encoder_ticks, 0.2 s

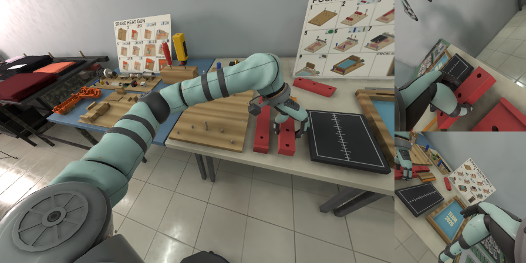R joints 108 91 -62 106 125 -89 51, 540 -273 1085, 0 0 -100, 94 34 0, 81, tips 13 -10 103, 18 89 104, 3 90 105. L joints 83 49 -52 94 114 -80 5, 561 52 893, 0 1 -100, -25 97 1, 31, tips 13 -17 104, 20 -61 106, 6 -61 106. Torso joints 143. Base. Head 36 35. Camera 202 51 1251, 49 49 -72, 57 -81 -16
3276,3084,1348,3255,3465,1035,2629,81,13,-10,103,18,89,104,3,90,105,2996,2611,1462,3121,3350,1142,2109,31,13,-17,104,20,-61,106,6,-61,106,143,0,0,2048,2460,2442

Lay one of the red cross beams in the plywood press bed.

3276,3085,1348,3256,3466,1035,2629,81,13,-10,103,18,89,104,3,90,105,3010,2640,1468,3150,3357,1140,2153,16,14,-31,101,20,-54,104,5,-53,103,143,0,0,2048,2460,2442
